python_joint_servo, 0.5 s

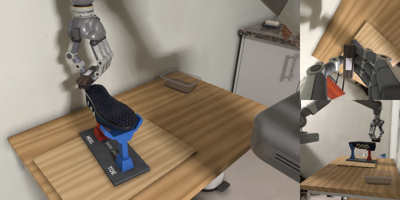R joints -31 45 -11 68 -15 79 139, 676 283 244, 1 0 -100, -78 -63 0, 28, tips 0 -29 175, 30 22 178, 0 22 178, -30 22 178. Torso joints 782. Base. Camera -90 613 588, 70 -52 -49, -60 -80 -1
arm.servo_j([-0.543, 0.782, -0.191, 1.195, -0.253, 1.385, 2.418])
arm.gripper.move(0.028)
arm.move_thumb(0.000, -0.029, 0.175)
arm.move_index(0.030, 0.022, 0.178)
arm.move_middle(0.000, 0.022, 0.178)
arm.move_ring(-0.030, 0.022, 0.178)
torso.move(0.782)
base.move(0.000, 0.000, 0.000)

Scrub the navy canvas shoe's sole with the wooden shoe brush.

arm.servo_j([-0.557, 0.711, -0.161, 1.341, -0.240, 1.298, 2.474])
arm.gripper.move(0.013)
arm.move_thumb(0.000, -0.006, 0.167)
arm.move_index(0.030, 0.009, 0.173)
arm.move_middle(0.000, 0.009, 0.173)
arm.move_ring(-0.030, 0.010, 0.174)
